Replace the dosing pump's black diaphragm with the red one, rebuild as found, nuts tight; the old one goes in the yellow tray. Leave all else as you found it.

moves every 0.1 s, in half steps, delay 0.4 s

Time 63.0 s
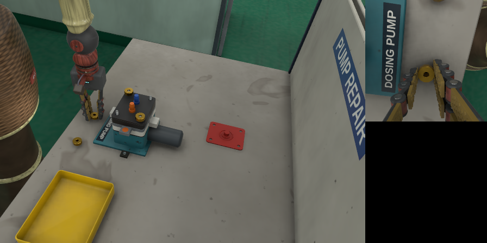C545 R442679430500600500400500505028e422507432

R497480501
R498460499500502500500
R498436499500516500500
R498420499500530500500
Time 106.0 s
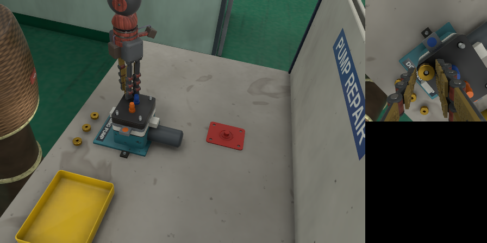C545 R471647427500600500549500413032e414489434

hold
hold
R499498497500500500492
hold
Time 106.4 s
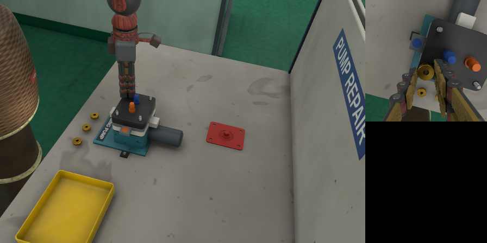C545 R471647428500600501510501401027e415489435

hold
R499498497500454500500
R499498497500406500500
R497496497500384500504
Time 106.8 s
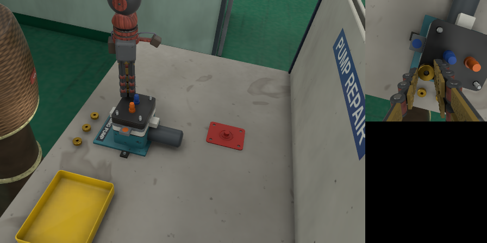C545 R471647428500600500510500401026e415489435

R497496497500384500500
R497496497500384500500
R496496499500382500500
R496496499501382498500
